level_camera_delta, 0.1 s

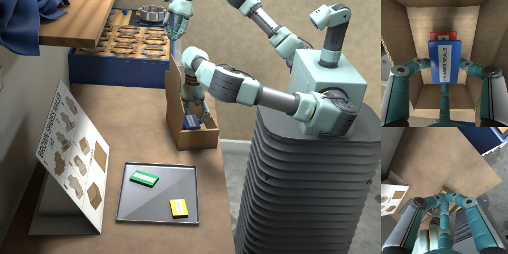R -19 627 1679, -25 96 -7, 93 26 24, 0, tips 0 -6 146, 7 5 147, -7 5 147. L 68 880 1509, 1 100 0, -74 0 -67, 58, tips 0 39 146, 33 -18 146, -31 -17 146. Base. Camera 1787, 4 52 85, 100 -8 0

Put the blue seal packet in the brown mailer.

R500500501500500500501t500502499i496499498m504499498 L501521500500500501485t500491498i492507497m507505498 B500500500
